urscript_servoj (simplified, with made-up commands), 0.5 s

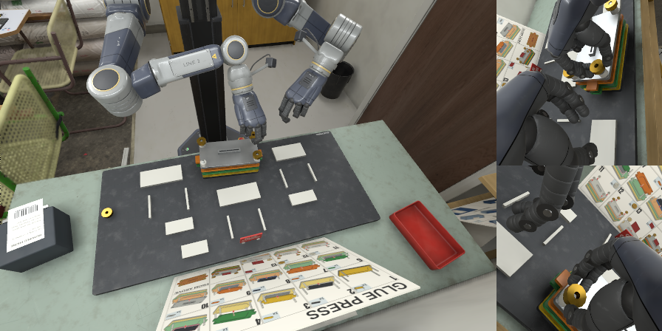R joints 5 77 -85 101 41 -92 80, 437 79 112, 0 0 -100, 98 20 0, 20, tips 14 29 124, 24 64 125, 6 64 125, -10 43 56, -22 42 51. L joints 66 65 -65 111 88 -86 -22, 419 200 159, 0 -1 -100, -50 87 -1, 31, tips 15 -24 124, 24 -70 125, 7 -70 125, -10 -40 66, -21 -39 60. Torso joints 543. Base. Camera 870 -79 654, -51 18 -84, 25 97 5
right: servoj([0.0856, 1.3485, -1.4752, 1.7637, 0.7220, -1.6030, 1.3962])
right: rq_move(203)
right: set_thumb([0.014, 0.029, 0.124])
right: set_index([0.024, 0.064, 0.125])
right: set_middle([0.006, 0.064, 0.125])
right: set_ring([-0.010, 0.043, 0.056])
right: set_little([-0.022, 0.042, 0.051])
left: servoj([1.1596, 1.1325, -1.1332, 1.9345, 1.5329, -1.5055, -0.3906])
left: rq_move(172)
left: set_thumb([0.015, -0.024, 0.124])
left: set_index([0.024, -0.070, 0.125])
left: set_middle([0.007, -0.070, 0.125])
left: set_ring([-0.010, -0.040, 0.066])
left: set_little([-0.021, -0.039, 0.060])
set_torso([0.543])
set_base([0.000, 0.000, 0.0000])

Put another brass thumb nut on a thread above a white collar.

right: servoj([0.0957, 1.3578, -1.4623, 1.7706, 0.7384, -1.6101, 1.3816])
right: rq_move(171)
right: set_thumb([0.014, 0.023, 0.124])
right: set_index([0.023, 0.071, 0.125])
right: set_middle([0.006, 0.071, 0.125])
right: set_ring([-0.010, 0.042, 0.057])
right: set_little([-0.021, 0.042, 0.051])
left: rq_move(171)
set_base([0.000, 0.000, -0.0003])
